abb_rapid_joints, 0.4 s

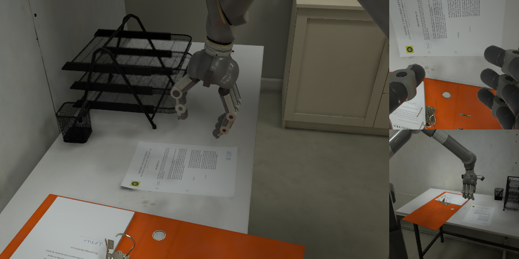R joints 78 46 -26 90 23 54 94, 32 -640 205, 13 -13 -98, -63 75 -18, 69, tips 0 -49 176, 30 44 178, 0 44 178, -30 44 178. Torso joints 824. Camera 526 38 752, -47 -68 -57, -82 58 -1
MoveAbsJ [78.0,45.9,-25.9,90.0,23.4,54.3,93.6], vmax, fine, tool0;
g_MoveTo 69.2;
Set_thumb [0.0,-48.6,175.8];
Set_index [30.3,43.9,178.1];
Set_middle [0.0,43.9,178.1];
Set_ring [-30.3,44.0,178.1];
Set_torso [824.3];

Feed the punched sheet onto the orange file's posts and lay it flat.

MoveAbsJ [82.5,51.0,-22.4,82.6,24.2,55.1,86.1], vmax, fine, tool0;
g_MoveTo 70.0;
Set_thumb [0.0,-47.6,175.8];
Set_index [30.3,45.8,178.1];
Set_middle [0.0,45.8,178.1];
Set_ring [-30.3,45.8,178.1];
